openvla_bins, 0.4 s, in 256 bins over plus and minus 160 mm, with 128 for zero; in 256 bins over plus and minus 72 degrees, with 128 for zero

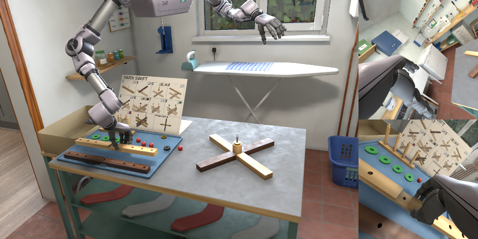R -269 114 1303, 7 91 40, 41 -39 82, 29, tips 15 25 124, 22 69 126, 5 69 125, -13 69 122, -32 64 110. L 455 -397 1432, 38 92 11, -23 -2 97, 96, tips 15 12 123, 26 -105 124, 5 -106 125, -16 -106 122, -40 -102 103. Base. Camera 691, -7 -91 -41

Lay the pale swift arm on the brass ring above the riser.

197 107 109 129 138 133 38 128 128 128 128 128 128 128 128 128 128 128 128 128 128 128 128 128 128 128 128 128 255 128 128 128 128 128 128 128 128 128 128 128 128 128 128 128 128 128 128
